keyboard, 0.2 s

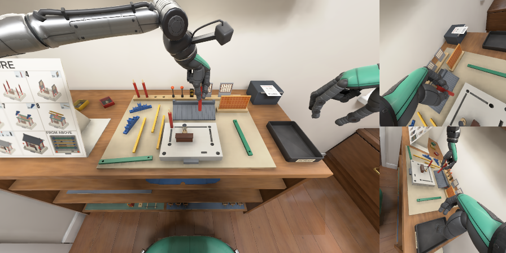R 330 201 222, -1 100 2, -77 -2 64, 31, tips 15 24 124, 24 69 125, 6 70 125, -10 40 66, -21 39 60. L 34 236 361, 3 99 -15, -50 -11 -86, 2, tips 15 -39 124, 24 -55 125, 6 -58 125, -10 -42 56, -22 -42 51. Base. Head 0 33. Camera 389, 0 73 68, 100 0 0

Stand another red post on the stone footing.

L> d28 f13 s25 k1 x2
